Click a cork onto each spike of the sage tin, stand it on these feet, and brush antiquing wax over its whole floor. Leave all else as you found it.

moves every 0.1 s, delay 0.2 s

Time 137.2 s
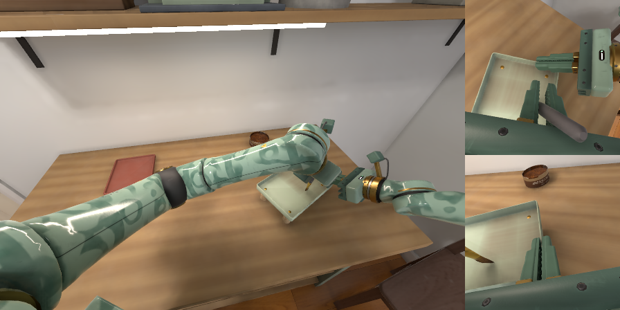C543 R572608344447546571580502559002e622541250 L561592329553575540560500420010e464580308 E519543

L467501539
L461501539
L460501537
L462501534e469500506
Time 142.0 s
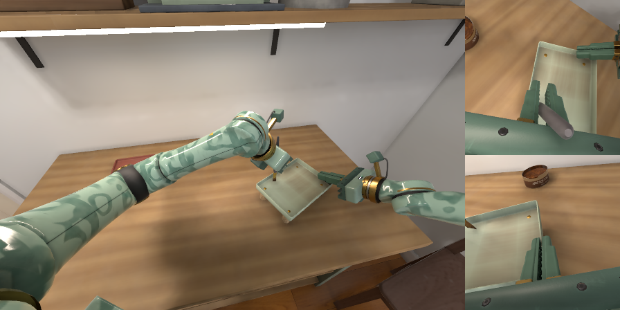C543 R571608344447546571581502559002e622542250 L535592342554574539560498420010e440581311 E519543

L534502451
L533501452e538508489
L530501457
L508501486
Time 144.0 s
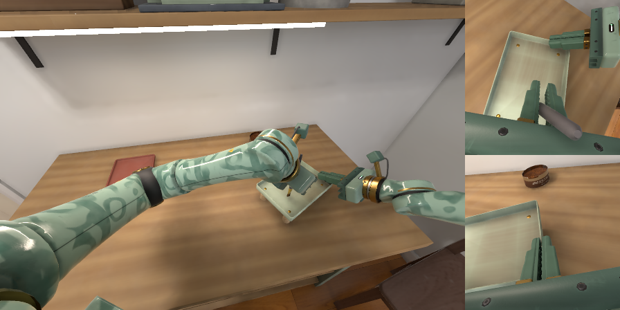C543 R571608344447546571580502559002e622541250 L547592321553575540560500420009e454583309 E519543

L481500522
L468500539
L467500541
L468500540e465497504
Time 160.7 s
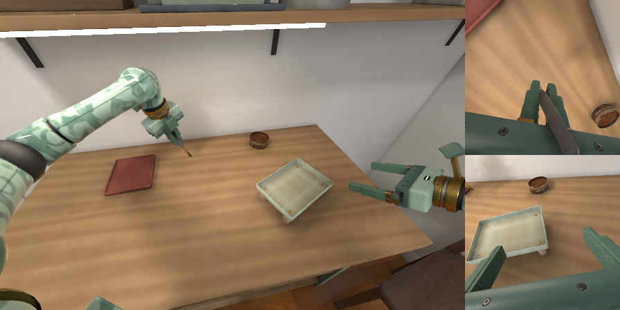C543 R585588326447547571581502559110e630522229 L447595369514598516547479586010e395557305 E519543

L455509523494464506500
L456510522496473505500
L460510520498483503500
L470507515500492502500
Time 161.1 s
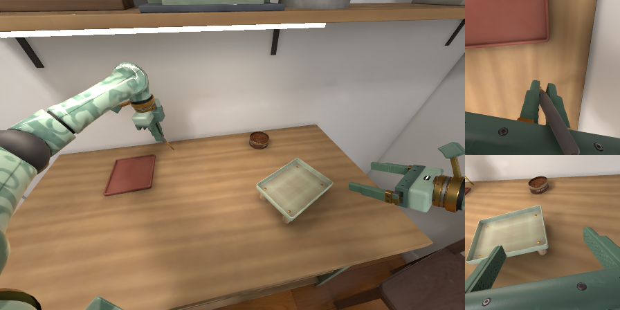C543 R585588326447547570581502559110e630522229 L430598378503600509500491600010e398555308 E519543

L481504510
L491502505
hold
hold
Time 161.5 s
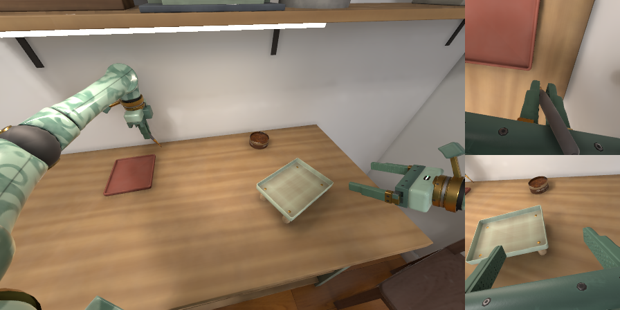C543 R585588326447547570581502559110e630522229 L416601384499600506483494598010e402554310 E519543

hold
hold
L500499500
L500498500
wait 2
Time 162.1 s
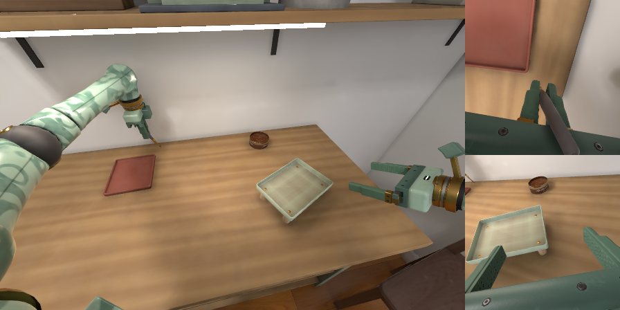C543 R585588326447547570581502559110e630522229 L415601385499600507484493598010e402554310 E519543

hold
L499507502
L498514505
L498515504
L498512501
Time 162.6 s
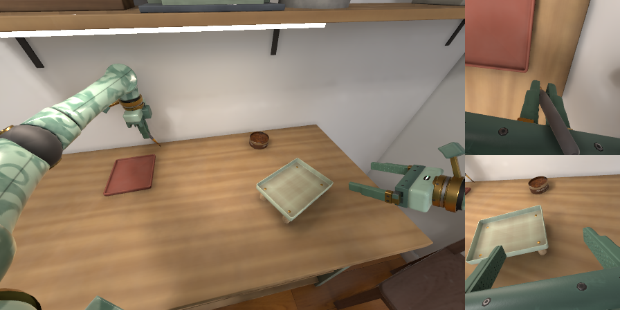C543 R585588326447547570581502559110e630522229 L415602385499600507484493598010e402555311 E519543

L496507499
L492505499
L485508498
L478512497
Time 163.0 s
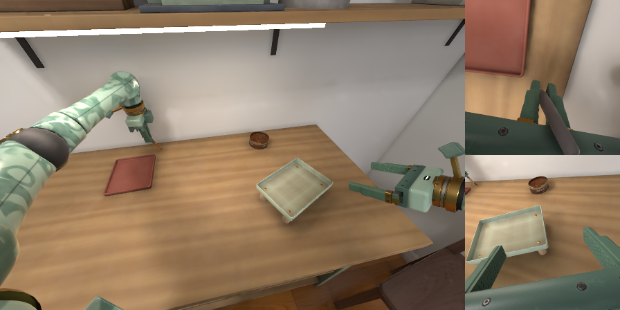C543 R585588326447547570581502559110e630522229 L415607386499600507484493598010e403556311 E519543

L475516497
L478517497
L480519497
L480522497
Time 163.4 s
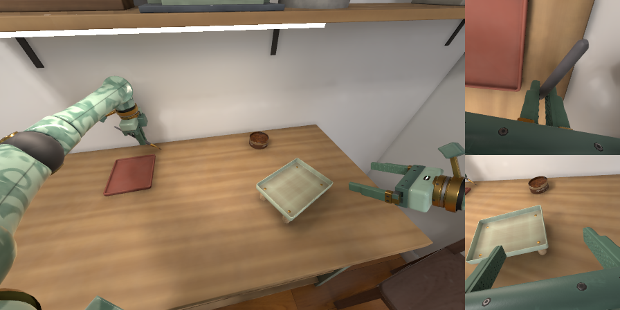C543 R585588326447547570581502559110e630522229 L408611386500600507484493598010e402557310 E519543

L484522498
L488520498
L492513499
hold
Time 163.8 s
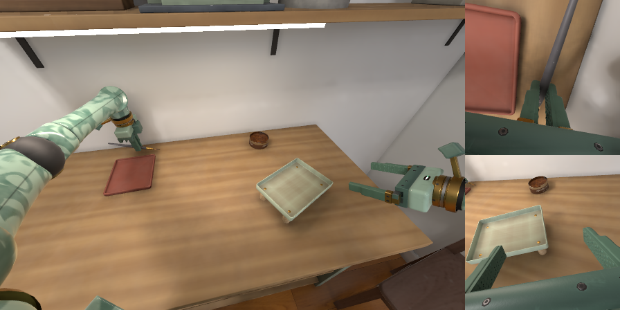C543 R585588326447547570581502559110e630522229 L401618385501600507484493598010e401560309 E519543

L497502499
hold
hold
hold
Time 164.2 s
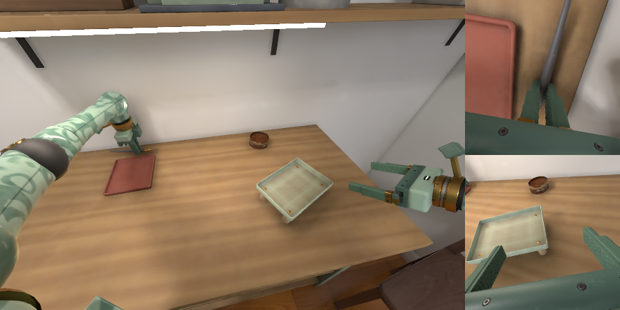C543 R585588326447547570581502559110e630522229 L399622385499600507484493598009e402561309 E519543

L499500499500500501516
hold
L500500500
hold
